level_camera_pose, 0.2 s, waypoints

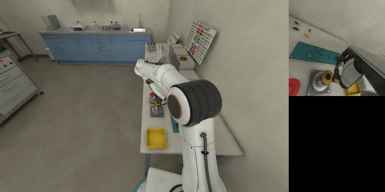R 129 546 519, 3 100 -1, 90 -3 -44, 0, tips 24 52 154, 27 80 157, 9 64 89, -15 61 79, -31 60 72. Camera 682, 0 68 73, 100 0 0
R532637380503600499590497456000t500500500i500500500m500500500r500500500l500500500

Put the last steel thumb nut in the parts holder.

R544638378504600499594496466000t501507497i501492496m500499500r500501500l501500500
